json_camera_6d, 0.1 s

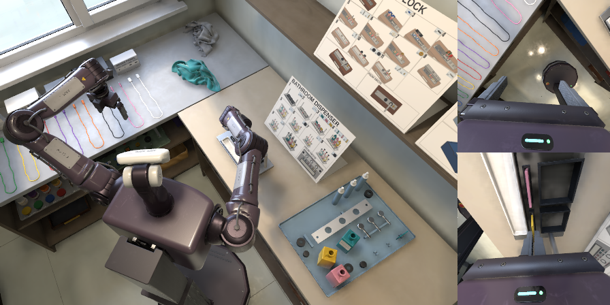R 106 27 1546, 23 73 64, 86 -47 22, 3. L -476 -162 1346, 6 52 85, 93 27 -23, 110. Base. Camera 2190, -6 -51 -86
{"right": {"position": [0.106, 0.027, 1.546], "rotation": [-0.463, -0.500, 0.732, 0.855, -0.469, 0.221], "gripper": 0.003}, "left": {"position": [-0.476, -0.162, 1.346], "rotation": [0.351, -0.812, 0.466, 0.934, 0.270, -0.233], "gripper": 0.110}, "base": [0.000, 0.000, 0.000]}

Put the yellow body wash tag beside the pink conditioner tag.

{"right": {"position": [0.106, 0.030, 1.552], "rotation": [-0.463, -0.500, 0.732, 0.855, -0.470, 0.220], "gripper": 0.000}, "left": {"position": [-0.476, -0.162, 1.346], "rotation": [0.351, -0.813, 0.465, 0.934, 0.270, -0.232], "gripper": 0.110}, "base": [0.000, 0.000, 0.000]}
